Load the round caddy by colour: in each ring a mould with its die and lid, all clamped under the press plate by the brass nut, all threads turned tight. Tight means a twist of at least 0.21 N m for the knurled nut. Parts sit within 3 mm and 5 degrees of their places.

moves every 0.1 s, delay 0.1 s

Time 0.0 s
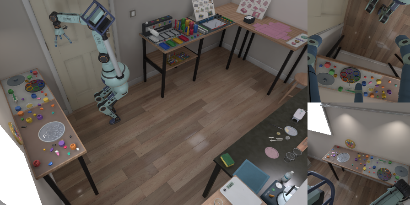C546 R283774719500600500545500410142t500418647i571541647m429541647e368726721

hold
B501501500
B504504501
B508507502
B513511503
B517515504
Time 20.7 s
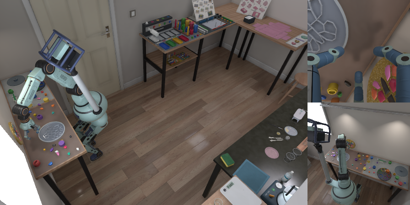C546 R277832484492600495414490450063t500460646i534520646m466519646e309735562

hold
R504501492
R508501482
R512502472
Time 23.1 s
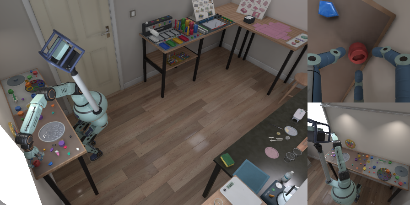C546 R298846434492599494414490451056t500464646i531518646m469518646e314766523

R500511500t500504500i497497500m504498500
R500504500t500504500i497498500
R500501500t500504500i497498500m504498500
Rt500504500i496498500
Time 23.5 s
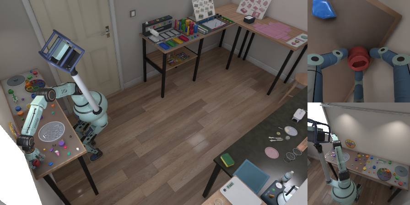C546 R298850434492599494414490451048t500469646i528516646m472516646e314767522

Rt500504500m504498500
Rt500504500i496498500m503498500
Rt500499500i501500500m504498500
Rt500502499i497498499m503498499
R500499500t500505498i493495497m506496497
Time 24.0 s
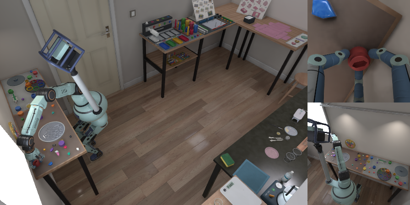C546 R298850434492599494414490451042t500472647i525515647m475514647e314767522

R500491501t500506498
R499480504500499500500i493496498m505497498
R496472515500497500500
R491469528500496500500
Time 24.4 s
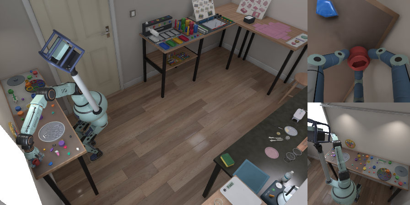C546 R298846435492599494414490450040t500472646i524514646m476513646e314765523

R487476542500495500500
R484487552500495499500
R483495557501495499500
R483499556501495499500
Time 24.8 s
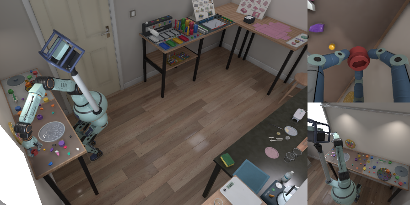C546 R292836452492599492418489444040t500472646i524514646m476514646e311749539

R483500556501494500500
R482500557501494500500
R482501558501495499500
R483501557501495499500
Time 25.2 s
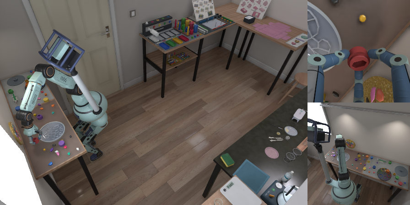C546 R285836477493599492423490437040t500472646i524514646m476514646e310737558

R483501556501495500500
R483500556501495500500
R483500557501495500500
R483501557500494499500
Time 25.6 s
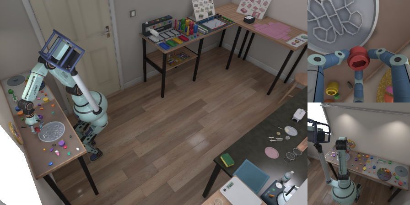C546 R278837502495600491428490432039t500472646i524514646m476514646e312730575

R482501557500494499500
R482500557501495500500
R482500556501495500500
R482501557501495500500
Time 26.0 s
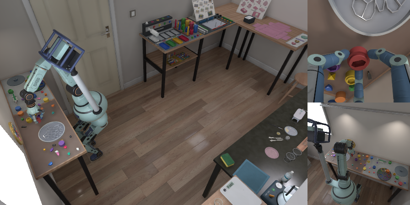C546 R270837527497599490434490426039t500472646i524514646m476514646e319726588

R482501557501495500500
R482501557501494500500
R482500557501494500500
R482501558501495500500i495496498m504496498
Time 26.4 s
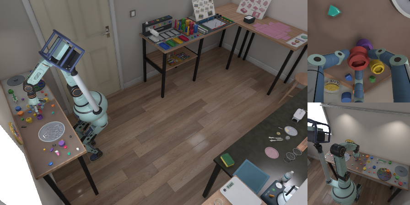C546 R263837551498599489440490421039t500472646i524514646m476514646e327725592

R482501557501495500500
R482501558501495500500
R481501558501495500500
R481501558501494500500
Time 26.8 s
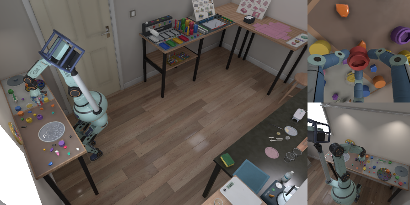C546 R256838576499599488446490416039t500472646i524514646m476513646e327726588

R481500558502494500500
R482501558502495500500
R482501558501495501500
R482501558501495501500
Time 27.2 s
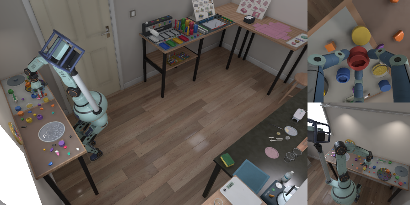C546 R249838601500599489454490412039t500472646i524514646m476513646e317727587

R481501558501495501500
R481501558501494500500
R482501558502494500500
R481501558502495501500
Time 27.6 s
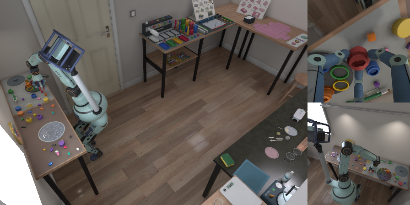C546 R241838625500599488461489408039t500472646i524514646m476513646e304730594

R482502557501495501500
R481502557501495501500
R477502556501495501500
R472501551501495500500
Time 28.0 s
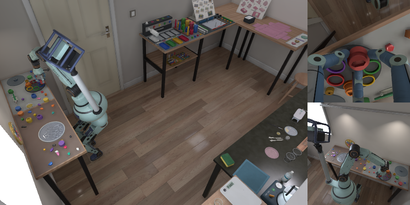C546 R234839650499599489469489406039t500472646i524514646m476513646e292735607

R461502533501495500500
R452502513501495501500
R454502494501495501500
R462503484500496501500
